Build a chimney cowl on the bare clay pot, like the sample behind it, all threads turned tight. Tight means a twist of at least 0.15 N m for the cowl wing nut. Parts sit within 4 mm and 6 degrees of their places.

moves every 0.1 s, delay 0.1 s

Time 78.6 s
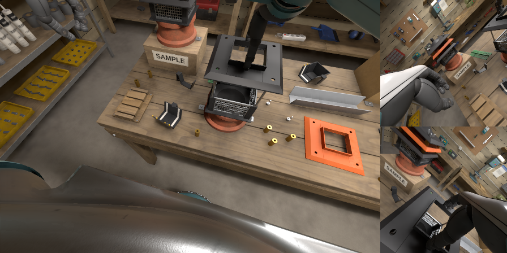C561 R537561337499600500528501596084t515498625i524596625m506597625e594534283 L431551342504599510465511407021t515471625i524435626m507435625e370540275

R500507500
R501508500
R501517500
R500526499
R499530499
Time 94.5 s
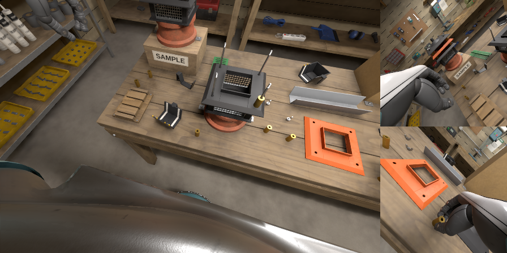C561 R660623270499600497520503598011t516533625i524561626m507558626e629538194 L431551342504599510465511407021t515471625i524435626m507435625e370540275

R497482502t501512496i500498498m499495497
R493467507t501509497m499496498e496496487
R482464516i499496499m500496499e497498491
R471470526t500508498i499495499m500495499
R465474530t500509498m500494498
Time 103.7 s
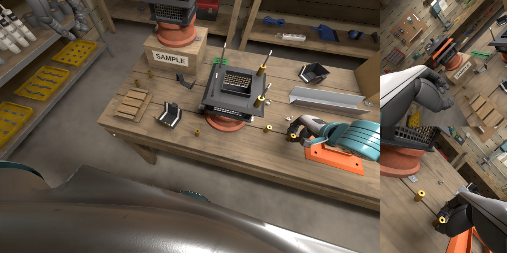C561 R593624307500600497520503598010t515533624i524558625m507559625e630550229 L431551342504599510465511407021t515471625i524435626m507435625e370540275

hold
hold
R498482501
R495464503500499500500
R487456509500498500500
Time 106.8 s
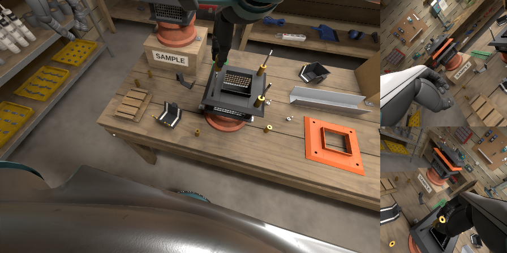C561 R516557325500600497501503600009t515534624i524558626m506558625e587518284 L431551342504599510465511407021t515471625i524435626m507435625e370540275

R501505497507500504500
R501506498505500503500
R501505499
R500506500
R500509500
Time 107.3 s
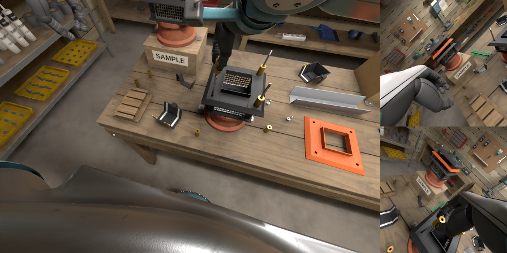C561 R516559325496600503501497600009t515534624i524558626m506558625e590520283 L431551342504599510465511407021t515471625i524435626m507435625e370540275

R500517500
R500525500i498492497
R500530500
R500530500e503514501
R500529500e501513501
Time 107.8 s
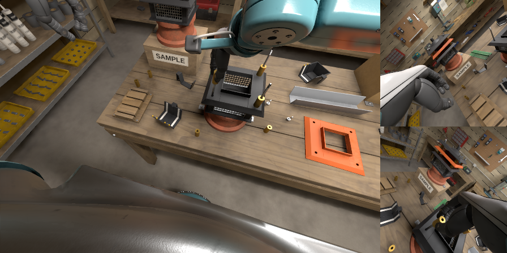C561 R516569325496600503501497600008t515534624i524558626m506558625e590526284 L431551342504599510465511407021t515471625i524435626m507435625e370540275

R500527500e501514501
R500521500e501512501
R500512500
R500505500
hold
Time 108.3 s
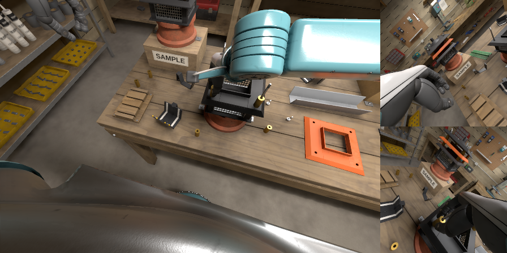C561 R516581325496600503501497600008t515534624i524558626m506558625e591532285 L431551342504599510465511407021t515471625i524435626m507435625e370540275

hold
hold
R500499500t501504499i499496499m500499500
R500498500t500501500i500500501m500499500
R500497500t500499500i500501500m500501500
R500494500t500498500i500501500m500502500
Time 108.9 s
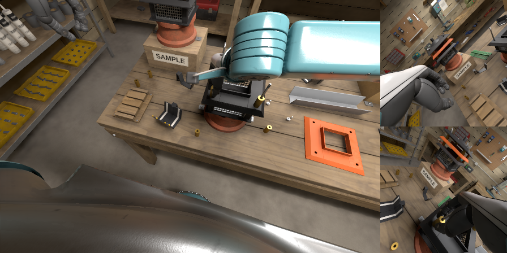C561 R516581325496600503501497600010t515533624i524559627m506558625e591532285 L431551342504599510465511407021t515471625i524435626m507435625e370540275

R500484500t500498500i500502499m500503500
R500472500t500497500i500503500m500503500
R500458499t500492500i500510499m500508500
R505452499t500489500i500513499m500511500e503473494
R522462495t500492500m500510500e520479485
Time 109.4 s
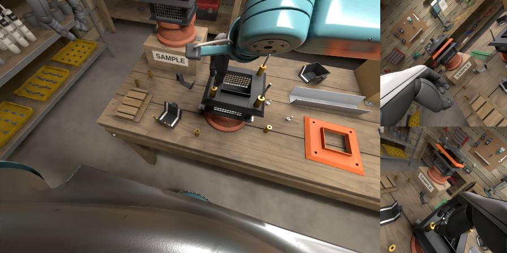C561 R516567325496600503501497600022t515527624i524565626m506565625e590526284 L431551342504599510465511407021t515471625i524435626m507435625e370540275

R541477490499499500500i500505500e537490475
R553488487
R555494486499499499500
R554503487498498498500
R553511490
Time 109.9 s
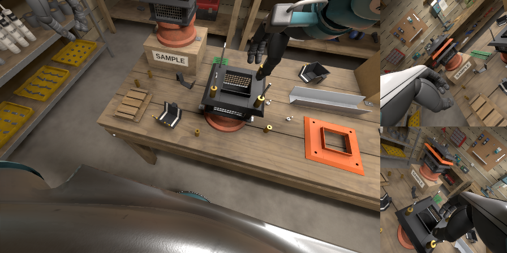C561 R540558319496600502499498600036t514521624i524573625m506573625e608522271 L431551342504599510465511407021t515471625i524435626m507435625e370540275

R549524494498499499500
R542535498498499499500
R534544499499498499500e518521471
R528550499499498499500
R524552498499499499500
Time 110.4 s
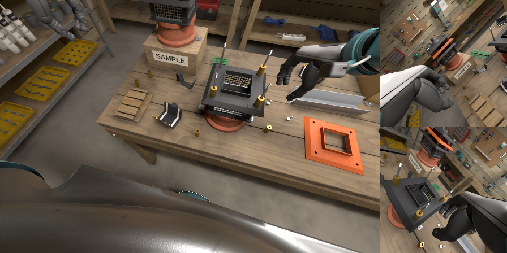C561 R562575317498600499496501600036t514521624i524573625m506573625e624533252 L431551342504599510465511407021t515471625i524435626m507435625e370540275

R521554498499499499500
R518554498499499499500
R517552498499498499500
R512543499499499499500
R507532499e500510497
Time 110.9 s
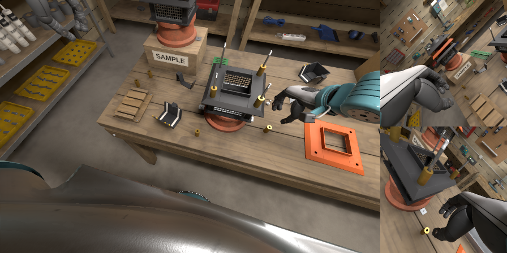C561 R573602316500600497493503600036t514521624i524573625m506573625e627545243 L431551342504599510465511407021t515471625i524435626m507435625e370540275

R502517500e500503500
hold
hold
hold
R500515500t501503500i500497500m500498500
R501529500t501505500i500495500m500495500
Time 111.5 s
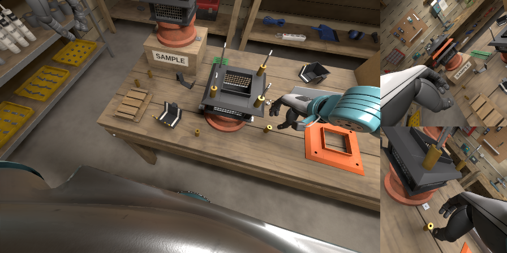C561 R574609316500600497494503600036t514521624i524573625m506573625e627547242 L431551342504599510465511407021t515471625i524435626m507435625e370540275

R501532500t501505500
R500525500t500505500i500495500m500495500
R500518500t500504500i500495500m500495500
R500512500t500504500i500495500m500495500
Rt500504500i500495500m500495500
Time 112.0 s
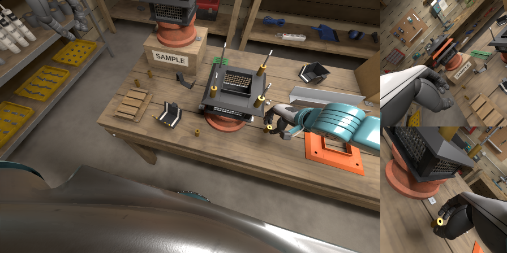C561 R574622316500600497494504600023t515527624i524566625m506566625e626554243 L431551342504599510465511407021t515471625i524435626m507435625e370540275

Rt500504500i500495500m500495500
R500500500t500504500i500495500m500495500
Rt500504500i500495500m500495500
Rt500504500i500494500m501495500
Rt500499500i499500500m501498500
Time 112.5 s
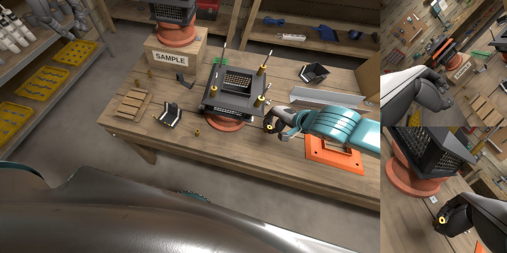C561 R574623316500600497494503600012t515532625i524559626m506559625e626554243 L431551342504599510465511407021t515471625i524435626m507435625e370540275

R500497500t500504499i499498499m500499499
R500480501t501509497i499497498m499498498
R499461504
R497449509i499495499m500497499e502476507
R495446514500501500500t500508498m500496499e499475513
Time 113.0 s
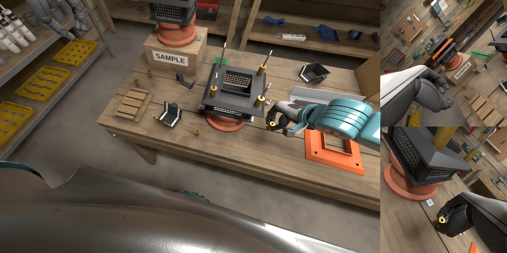C561 R574615317500600497494503600009t516534624i524558625m506558625e626551243 L431551342504599510465511407021t515471625i524435626m507435625e370540275

R494446517499502500500t500509498i498494498m500495498e496477517
R492447519t500510497e493478520
R491447520500501500500i499494498e491477521
R490447521500502500500e489477522
R488448522t501510497e486477524
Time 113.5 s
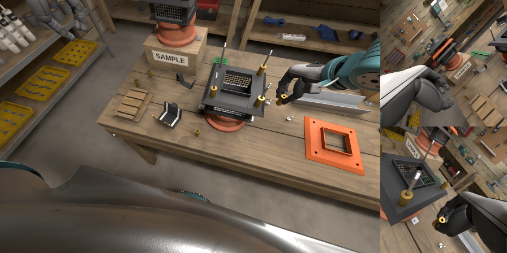C561 R570587325500600496496504600009t515534624i524558626m506558625e624539251 L431550342504599510465511407021t515471625i524435626m507435625e370539275

R486450523500501500500e483476525
R482452523
R476455524501501500500
R468463525501502500500
R461471526
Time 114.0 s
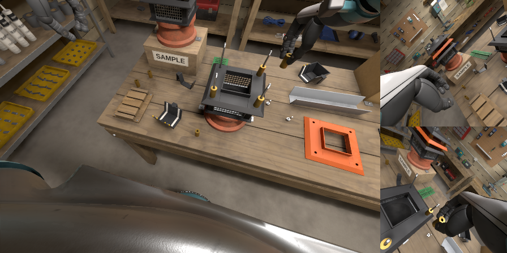C561 R561561338500600496498504600008t515534624i524558626m506558625e614527265 L431551342503599510465511407021t515471625i524435626m507435625e370540275

R455483526500501499500
R451493526e455487531
R449501526501501500500
R451505525
R461510520
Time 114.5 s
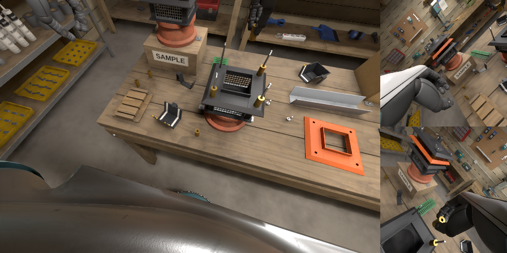C561 R538553351500600496500504600008t515534624i524558626m506558625e592519282 L431551342503599510465510407021t515471625i524435626m507435625e370539275

R473512513
R486509506500501500500
R496504502
hold
hold
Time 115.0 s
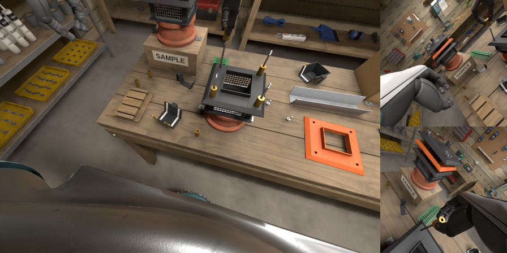C561 R525557357500600496501504600008t515534624i524558626m506558625e580521288 L431551342504599510465511407021t515471625i524435626m507435625e370540275

R501502499504500503500
R502504499507500505500
R503505499505499504500
R501505499
R499506500
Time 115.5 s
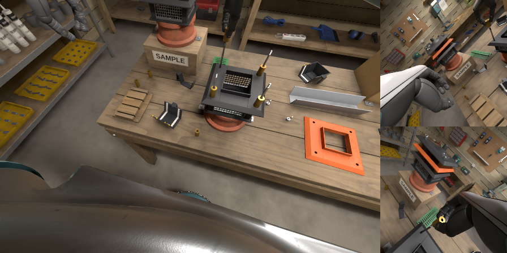C561 R525558357495600503501498600008t515534624i524558626m506558625e584524286 L431551342504599510465511407021t515471625i524435626m507435625e370540275

R500509500
R501517500e502505500
R500526500
R500530500
R500531500
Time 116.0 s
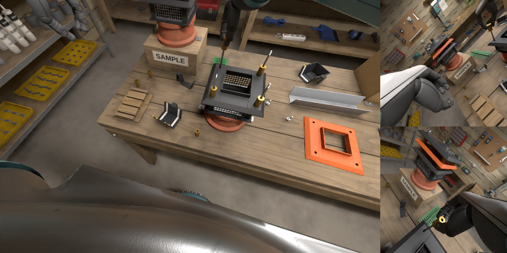C561 R525566357495600502501498600008t515534624i524557626m506558625e585527287 L431551342504599510465511407021t515471625i524435626m507435625e370540275

R500529500
R500527500
R500520500
R500512500
R500505500
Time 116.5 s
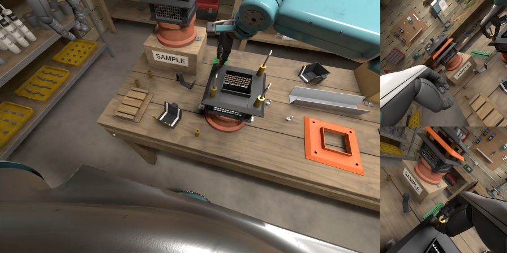C561 R525581357495600502501498600008t515534624i524558626m506558625e586535287 L431551342504599510465511407021t515471625i524435626m507435625e370540275

hold
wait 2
R500500500t501507498i499495498m500496498
R500499500t500502499i500498499m500499499
R500498500t500499500i500501500m500501500
R500495500t500499500i500502500m500502500
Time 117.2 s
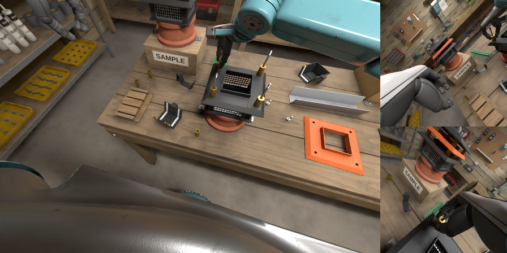C561 R525582357495600502501498600009t515533624i525557626m506558625e586536287 L431551342504599510465511407021t515471625i524435626m507435625e370540275

R500487500t500499500i500502500m500502500e500489500
R500476500t500498500i500503500m500502500
R500462500t500494500i500507500m500506500
R503455499500501500500t500489500i499512500m500511500
R519469495500502500500t500485500i499515500m500516500
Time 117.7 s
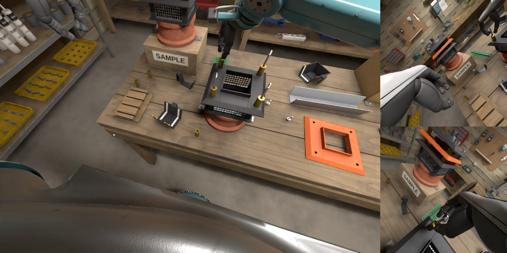C561 R525572357495600503501498600016t515530624i525562626m506561625e586530286 L431551342504599510465511407021t515471625i524435626m507435625e370540275

R537491491499503500500t500483500i499517500m500518500
R549509489499504499500t500482500i500518500m500518500e536503481
R550516488499504499500t500481500i500518500m500518500e537507478
R550519488499504499500t500481500i500517500m500518500e535509476
R550519488499504500500t500485499i499512500m500515500
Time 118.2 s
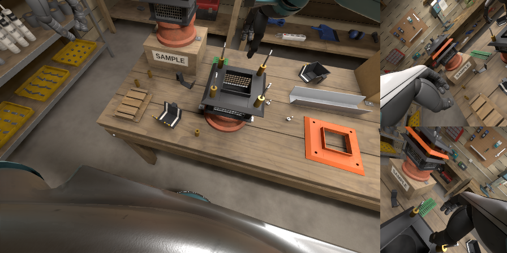C561 R544567353496600502506498600066t515506625i524587626m506587625e599528279 L431551342504599510465511407021t515471625i524435626m507435625e370540275

R550520488499504500500i500508500
R550520488499504499500i500505500
R550520487499504499500t500499500
R549519485499503499500m500501500e525508469
R548519482500504499500e524506466
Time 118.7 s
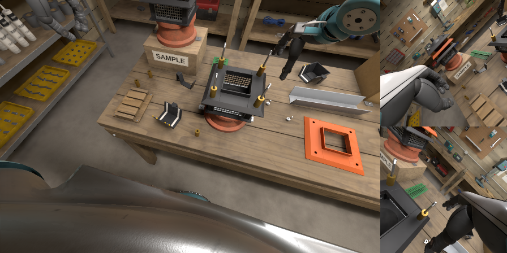C561 R570578346497600501513499599095t515491624i524601626m506602625e616535265 L431551342504599510465511407021t515471625i524435626m507435625e370540275

R546519479499504499500
R545520475499504500500
R543520473499504500500
R541520470499504499500
R540519468499504499500
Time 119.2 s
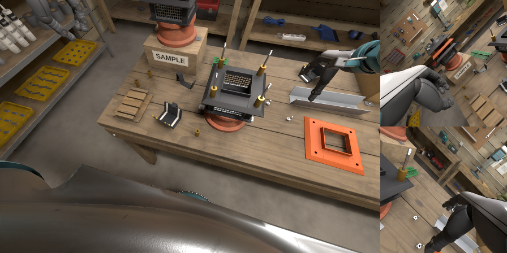C561 R595588335498600500520500598095t515491624i524600626m506602625e627539246 L431551342504599510465511407021t515471625i524435626m507435625e370540275

R539519467499504500500
R539519466499504500500
R539519466499504499500
R539519467499504499500
R539519467499504500500
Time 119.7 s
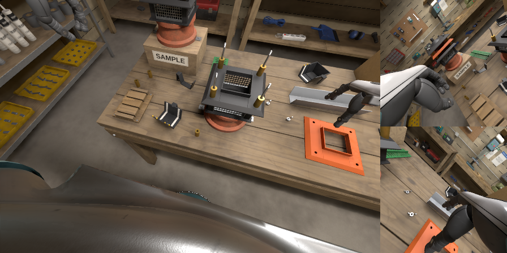C561 R616598317499600499527501596095t515491624i524600626m506602625e632541224 L431551342504599510465511407021t515471625i524435626m507435625e370540275

R537519468499504500500
R527519477
R516518487
R507512495500501500500
hold
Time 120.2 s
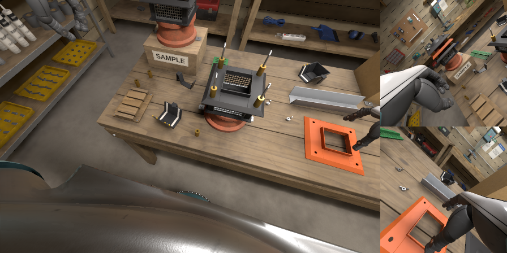C561 R632608304499600498532502595095t515491624i524600626m506602625e632541211 L431551342504599510465511407021t515471625i524435626m507435625e370540275

hold
hold
R500515501
R501529501
R502532500
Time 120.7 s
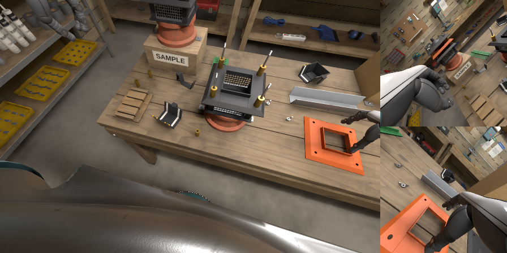C561 R633613303499600498533502594095t515491624i524600626m506602625e632542212 L431551342504599510465511407021t515471625i524435626m507435625e370540275

R501526500
R500518500e500503507
R499512500e500501505
R500505500e500500503
hold
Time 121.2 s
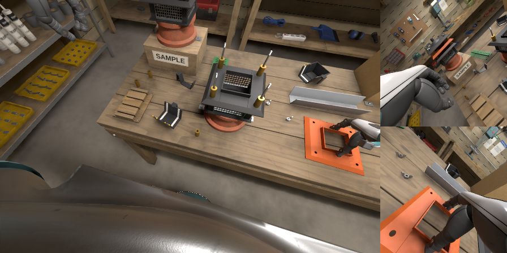C561 R633624304499600498533502594095t515492624i524600626m506602625e632544215 L431551342504599510465511407021t515471625i524435626m507435625e370540275

hold
Ri500502499
Rt500504500i500504499m500497500
Rt500506500m500495500
hold
Rt500500501m500494500
Rt500499500m500494500
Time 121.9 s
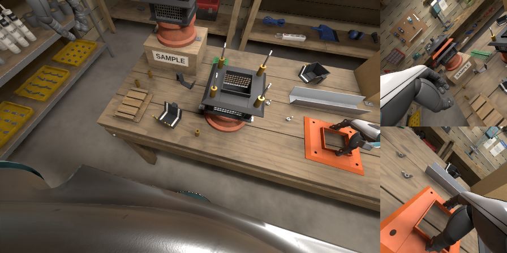C561 R633624303499600499533502594091t515496624i524603625m506600625e632544215 L431551342504599510465511407021t515471625i524435626m507435625e370540275

Rm500499500
Rt500514501i500495501m500494500
Rt501528502i499489503m500488501
Rt501537499i499484503m500482499
Rt501535499m500482500
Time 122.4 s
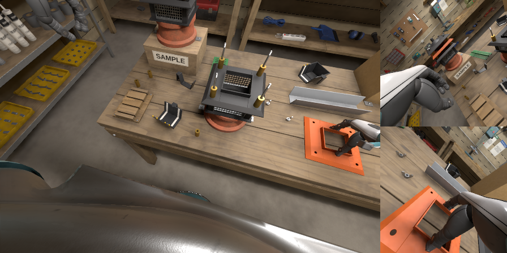C561 R633624303499600498533502594087t515497625i524600626m506598625e632544216 L431551342504599510465511407021t515471625i524435626m507435625e370540275

Rm500481500
Rm500481499
hold
R500497500
R497481501
R492463503
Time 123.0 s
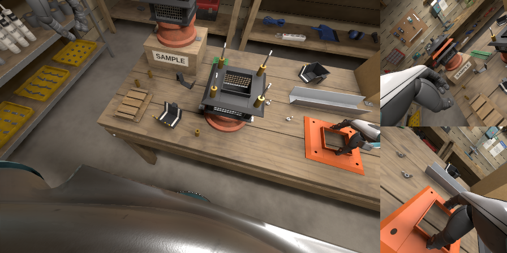C561 R633624303500600499533501594085t515499625i523599626m507598625e632544215 L431551342504599510465511407021t515471625i524435626m507435625e370540275

R481454506500499500500
R470454509
R464456511
R463457511
R464457511500499500500
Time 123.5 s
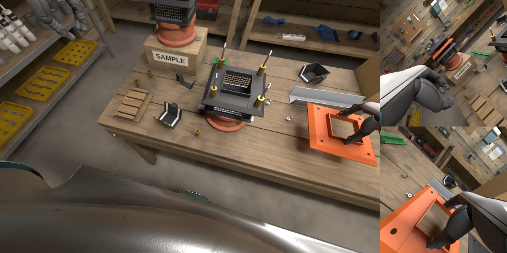C561 R621603307499600498532502595085t515499625i523599626m507598625e632541214 L431551342504599510465511407021t515471625i524435626m507435625e370540275

R464456512e500490522
R464456513
R464456513500499500500
R464457513
R464457513
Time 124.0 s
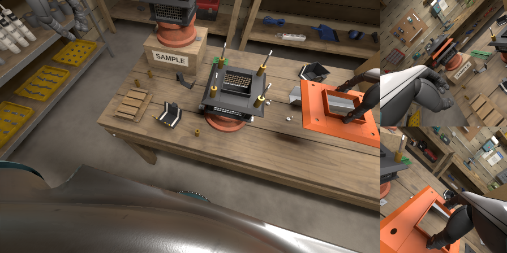C561 R602580313500600499531501595085t515499625i523599626m507598625e632536226 L431551342504599510465511407021t515471625i524435626m507435625e370540275

R463459514500499500500
R461461515e486479540
R458465516500499500500e482476541
R455470517
R452477518500499500500
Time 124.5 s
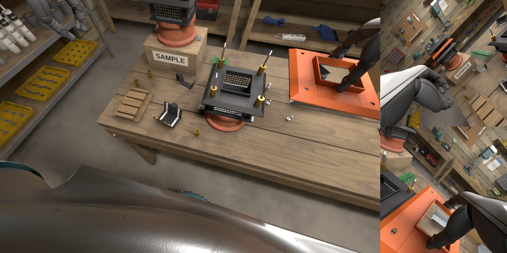C561 R582559320500600498530502596085t515499625i523599626m507598625e626526246 L431551342503599510465511407021t515471625i524435626m507435625e370539275

R449483519
R448488520500499501500
R447491520e464486537
R447493519501499500500e461486534
R449496518e460490531
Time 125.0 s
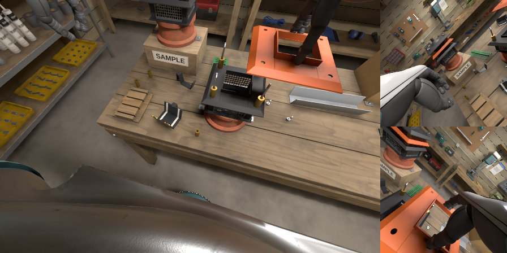C561 R555551330499600498528502596085t515499625i523599626m507598625e609518269 L431551342503599510465511407021t515471625i524435626m507435625e370540275

R459502515500499500500e466495524
R471506511
R485505505
hold
R500500500
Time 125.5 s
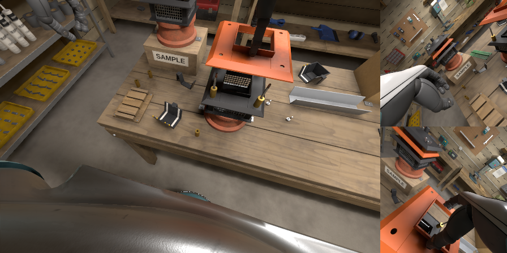C561 R536552337500600498527502596085t515499625i523599626m507598625e594516280 L431551342504599510465511407021t515471625i524435626m507435625e370540275

hold
R500501500
R500507500
R501513499501500499500
R501517499501500498500
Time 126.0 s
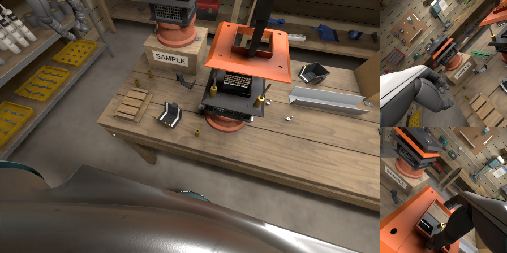C561 R536553337500600498527502596085t515499625i523599626m507598625e594517280 L431551342504599510465511407021t515471625i524435626m507435625e370540275

R501517499t500533499i500487503
R500513500500500499500
R500509500
R500507500
R500507499
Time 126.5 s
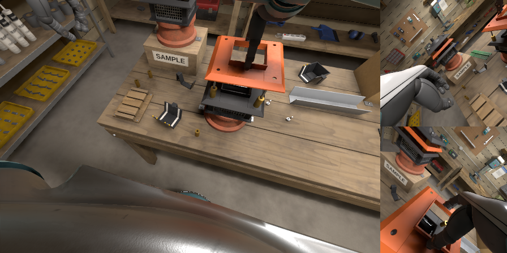C561 R537561337502600499527501596085t515499625i524600626m507598625e595521281 L431551342504599510465511407021t515471625i524435626m507435625e370540275

R500507500
R500508500
R500515500
R500522500
R500525500e502510501
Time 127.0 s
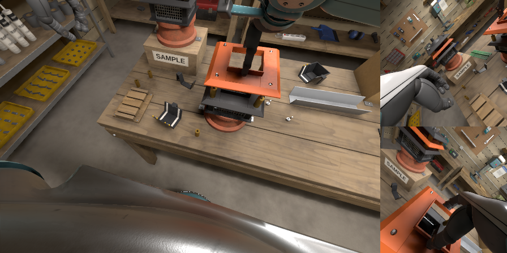C561 R537566337502600499527501596085t515499625i524600626m507598625e595524281 L431551342504599510465511407021t515471625i524435626m507435625e370540275

R500522500
R500515499
R500509499
R501504500
hold
